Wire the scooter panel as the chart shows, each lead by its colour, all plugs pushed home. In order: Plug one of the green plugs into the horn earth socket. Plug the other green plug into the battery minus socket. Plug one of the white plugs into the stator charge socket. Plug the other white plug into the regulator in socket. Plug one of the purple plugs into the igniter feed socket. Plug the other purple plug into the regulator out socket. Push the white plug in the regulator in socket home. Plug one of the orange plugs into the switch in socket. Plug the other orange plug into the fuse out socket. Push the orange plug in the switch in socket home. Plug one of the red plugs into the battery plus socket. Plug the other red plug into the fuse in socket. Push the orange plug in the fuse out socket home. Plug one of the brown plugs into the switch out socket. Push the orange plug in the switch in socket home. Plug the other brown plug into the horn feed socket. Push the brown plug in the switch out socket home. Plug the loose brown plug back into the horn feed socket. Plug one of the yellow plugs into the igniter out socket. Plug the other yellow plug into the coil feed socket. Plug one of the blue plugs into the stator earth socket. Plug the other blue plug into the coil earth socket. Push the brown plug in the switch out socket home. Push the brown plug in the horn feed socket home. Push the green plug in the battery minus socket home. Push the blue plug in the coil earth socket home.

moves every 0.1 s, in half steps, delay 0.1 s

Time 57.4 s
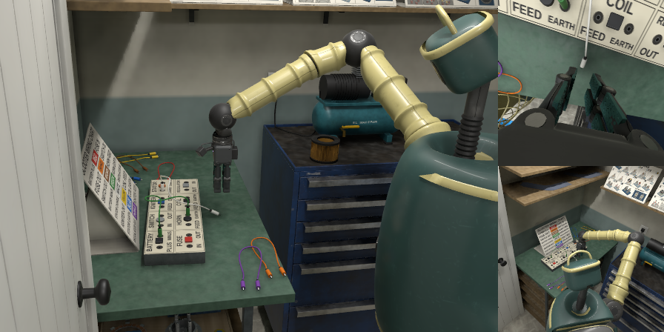C523 R479679631500600499486500599026e583570661

R501554499e482522504
R501558499e480524506
R500558500e479524504
R499558499e477524503
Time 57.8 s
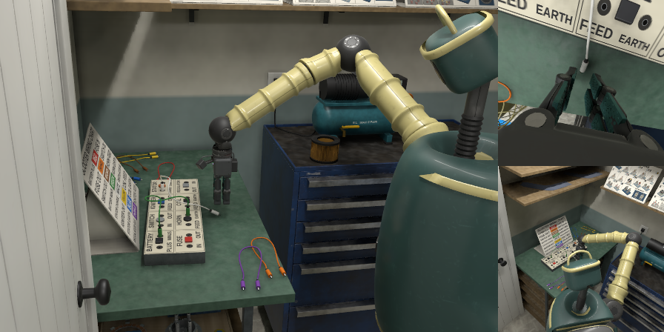C523 R479692631500600499486501599026e579575662

R500550497e482522501
R501540499e486516500
R500526500e490512501
R500516500e493508501
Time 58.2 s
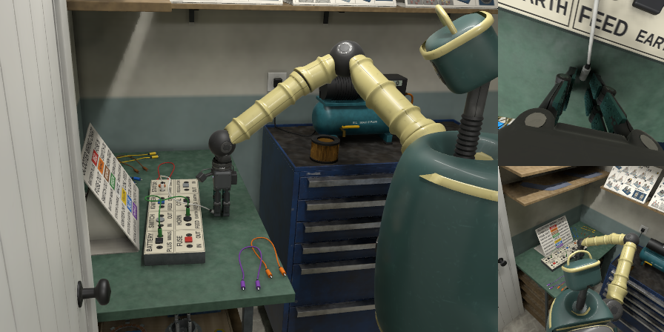C523 R479701631500600499486501599026e576578662

Re497504500
R501502499
hold
R500502500500500500482
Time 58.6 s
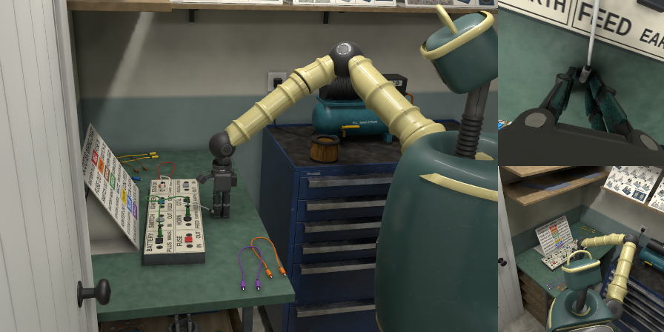C523 R479701631500600500486500599026e575579662

hold
hold
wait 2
R500500497500500500497
R500500497500500500497
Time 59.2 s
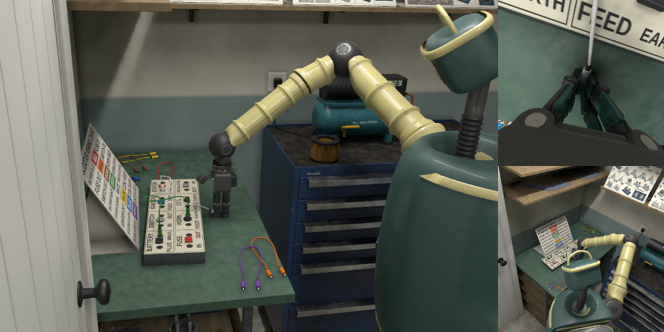C523 R479702631500600500486500599010e575579662

R501502499500500500497
R500500500500500500497
R500500500500500500497
R500502500500500500497
R500500500500500500497
R501500499500500500497
R506500500500500500497
